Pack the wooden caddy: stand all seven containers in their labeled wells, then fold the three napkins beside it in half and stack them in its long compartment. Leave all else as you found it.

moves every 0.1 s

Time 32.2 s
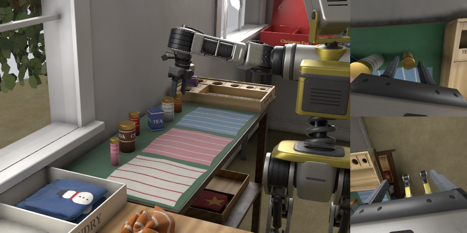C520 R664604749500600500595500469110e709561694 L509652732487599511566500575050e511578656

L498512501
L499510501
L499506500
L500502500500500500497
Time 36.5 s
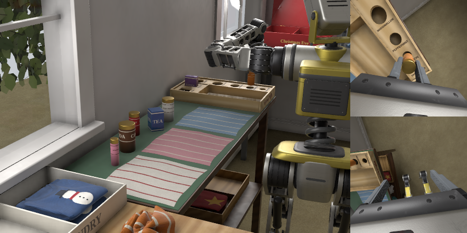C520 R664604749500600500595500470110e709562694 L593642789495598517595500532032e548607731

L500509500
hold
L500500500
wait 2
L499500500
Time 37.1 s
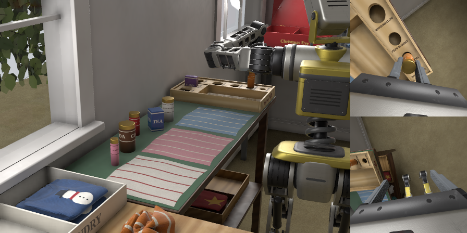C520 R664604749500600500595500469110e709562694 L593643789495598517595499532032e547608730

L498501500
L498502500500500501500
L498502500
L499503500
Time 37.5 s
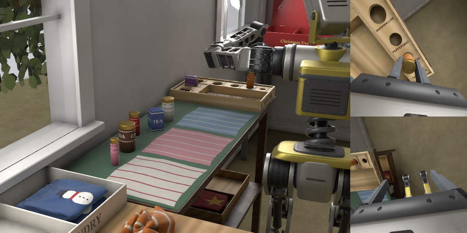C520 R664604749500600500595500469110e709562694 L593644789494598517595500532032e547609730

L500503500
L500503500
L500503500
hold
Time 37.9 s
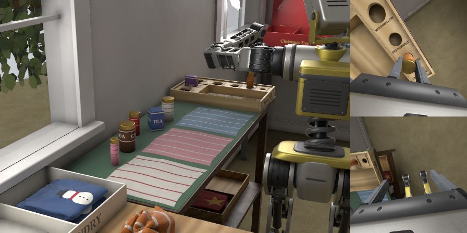C520 R664604749500600500595500469110e709562694 L593645789494598517595500532032e547609730

hold
hold
L500504499
L500509499
L500512500
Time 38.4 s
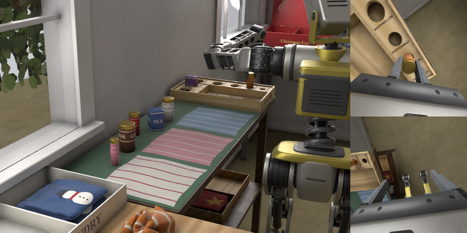C520 R664604749500600500595500469110e709562694 L593648789494598517595500532032e547610730

L500511500
L500510500
L500509500
L500506500
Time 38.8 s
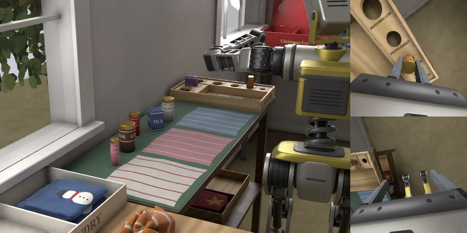C520 R664604749500600500595500469110e709562694 L593652789494598517595500532032e546612729

hold
hold
L500500500499500499515
hold
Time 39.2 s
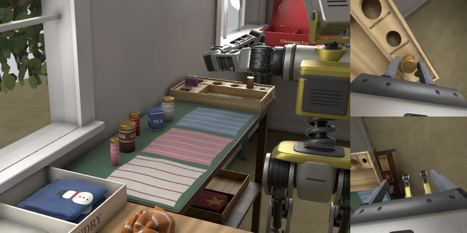C520 R664604749500600500595500469110e709562694 L593652789495599516595500532047e546612729

L500500500500500500500
hold
hold
hold
L501491498
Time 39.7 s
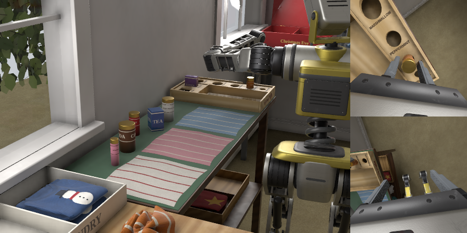C520 R664604749500600500595500469110e709562694 L593652789495599516595500532047e546612729

L501482497
L501474497
L500469496e499484502
L496465492500499500500e496484500
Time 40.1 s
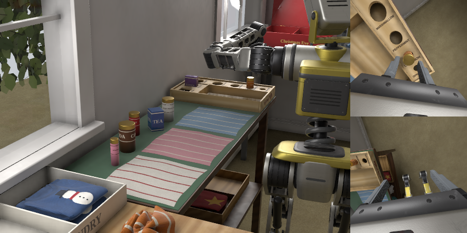C520 R664604749500600500595500470110e709561694 L593642787495598516595500532047e546608730

L488465487500497500504e489482496
L476478478500495500500e475483486
L466491470500493500506e462488474
L462499465500492500500
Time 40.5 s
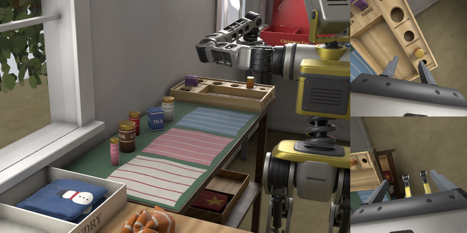C520 R664604749500600500595500469110e709561694 L583632778493598517592500539053e536601724

L461500464499491500503
L461500464499491500500
L461500465500492500500
L461500465500492500500
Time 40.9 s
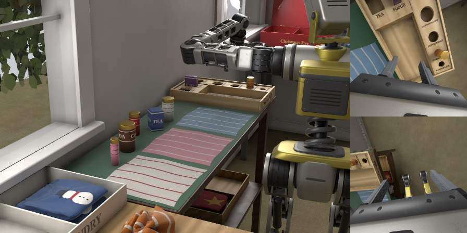C520 R664604749500600500595500469110e709562694 L566632763491598516586500550056e521599707

L462500464499491500505
L462500464499491500500
L461500465499492500500
L461500465499492500500
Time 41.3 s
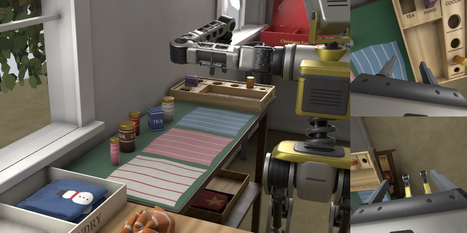C520 R664604749500600500595500469110e709562694 L549632747490598514579500561061e510593685

L461500465500492500505
L461500465500492500500e497490446
L462499465499491500500
L462500465499491500500
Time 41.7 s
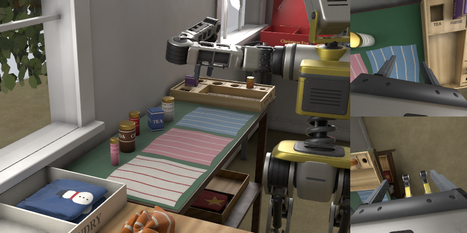C520 R664604749500600500595500469110e709561694 L532632732488599512571500571066e508588660

L461500464500491501504
L461499464500492501500e511500453
L461499465500492500503
L461500465500491500500
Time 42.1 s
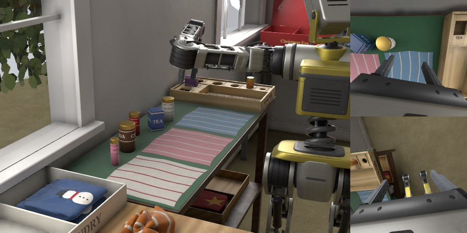C520 R664604749500600500595500469110e709561694 L515632716486598511561500579073e513587639

L463502466499492500500
L468509473499493500500
L475518482500495500500
L485520491
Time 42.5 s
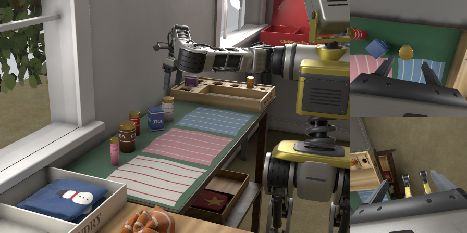C520 R664604749500600500595500469110e709561694 L501636705486599509553499585073e518588628

L493516497500499501500e501507497
L498509500
hold
hold
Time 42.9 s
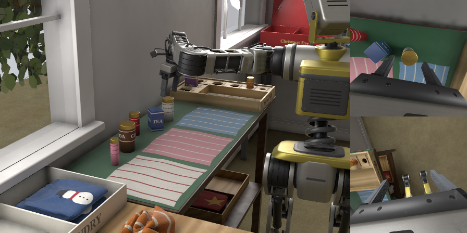C520 R664604749500600500595500469110e709562694 L499640704485598509552500585073e519590627

hold
L500506502
L499512503499500500496
L498516503
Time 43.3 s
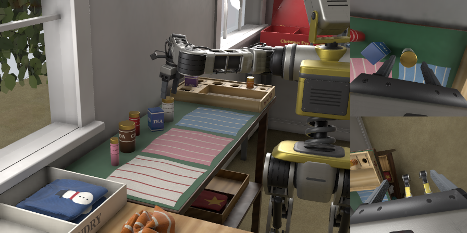C520 R664604749500600500595500469110e709562694 L499644705485598508552501585069e518590628

L498516502500500500497
L498515502
L498514501
L498513501
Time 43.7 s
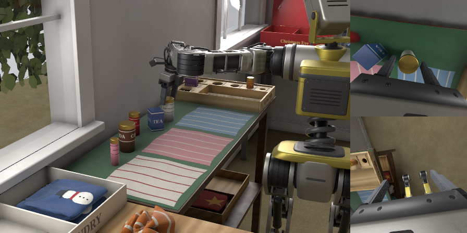C520 R664604749500600500595500469110e709562694 L498650705485598509552500585066e518591629

L499510501
L499506501
L500502500500500500497
hold
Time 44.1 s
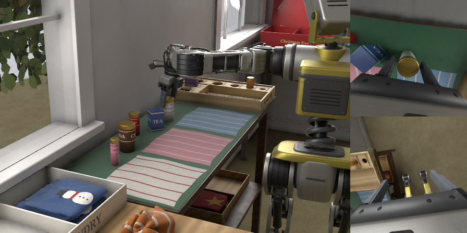C520 R664604749500600500595500469110e709562694 L498652706485598509552500585063e517592630

L500500500500500500495
hold
L500500500500500500495
hold
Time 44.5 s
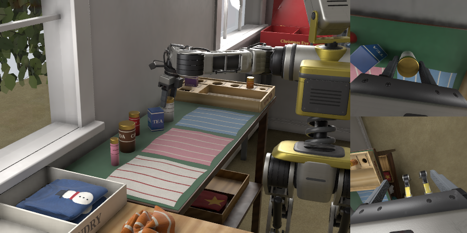C520 R664604749500600500595500469110e709562694 L498652706485598509552500585053e517592630

L500500500500500500495
L500500500
L500500500500500500495
hold
L500500500500500500495
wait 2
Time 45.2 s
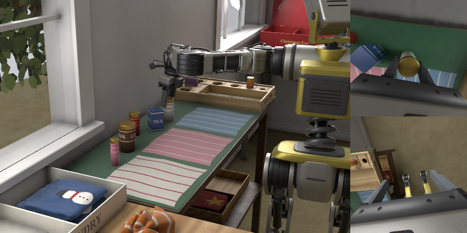C520 R664604749500600500595500469110e709562694 L498652705485598509552500585047e517592630

L500491500e500502500
L500480500
L500470500
L502464503500501499500
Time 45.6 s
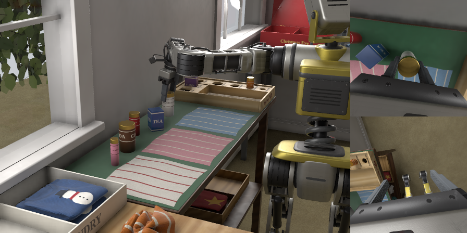C520 R664604749500600500595500469110e709561694 L498645706485598509552500585047e517591629

L507463511500502499500
L512468521500503500500
L519480533500505500500e486498531
L524491542500506500500
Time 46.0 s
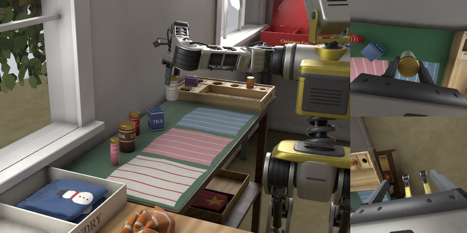C520 R664604749500600500595500469110e709561694 L503631714486599509556500583047e514588638

L526497546500507500500
L527499546500507500500
L527500546501507500500
L527500546501508500500
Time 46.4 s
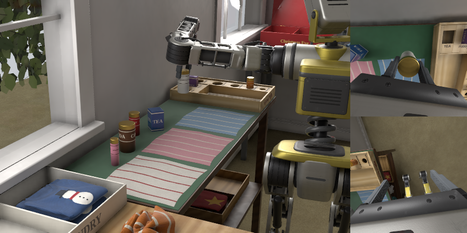C520 R664604749500600500595500469110e709561694 L515631734487599511565500576047e509587658

L527500546501508500500e498512550
L527500546501507500500
L527499546500507500500
L527499546500507500500
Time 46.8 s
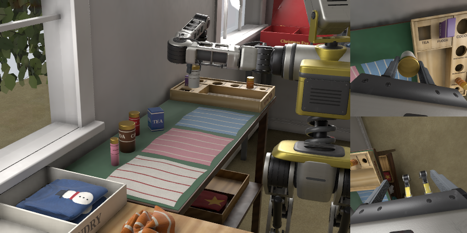C520 R664604749500600500595500469110e709561694 L527631755489599512573500569047e510592681

L527500546501507500500
L527500546501507500500
L527500546501507500500
L527500546500508501500
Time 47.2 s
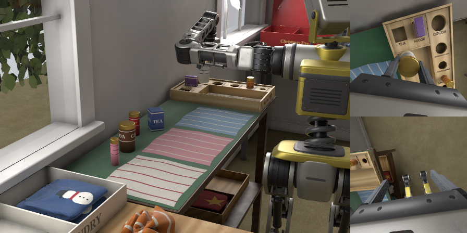C520 R664604749500600500595500469110e709561694 L539631775490599514580499561047e518598703

L527499546500508501500
L526500545501507500500
L525503543501506500500
L522507540501506500500e533497529
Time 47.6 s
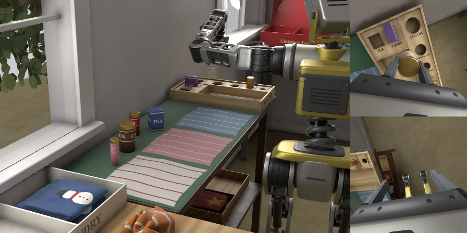C520 R664604749500600500595500469110e709561694 L550631794492599514586500552047e533600722

L516514532501504500500
L510518522501502500500
L505519514
L503515509
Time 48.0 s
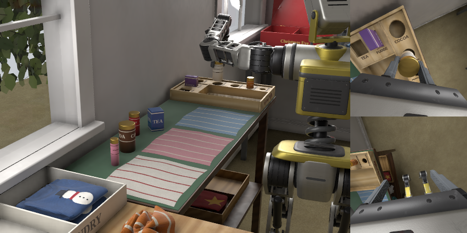C520 R664604749500600500595500469110e709561694 L556638805492599515588500548047e543601729

L501508504
hold
hold
hold
L500502499
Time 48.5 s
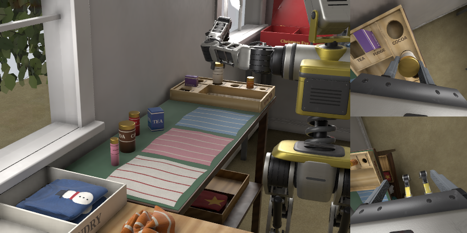C520 R664604749500600500595500469110e709561694 L556640806492599515588499548047e544602729

L499503498500500501500
L499503499
L500504500
L500504500
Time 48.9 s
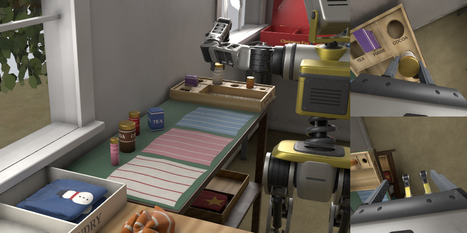C520 R664604749500600500595500469110e709561694 L556642805491598515588500548047e543602729

L500504500
hold
hold
hold
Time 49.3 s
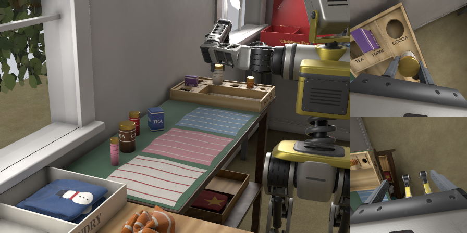C520 R664604749500600500595500469110e709561694 L556643805492598515588500548047e543603729

L500504500
L500509500
L501512500
L501511500
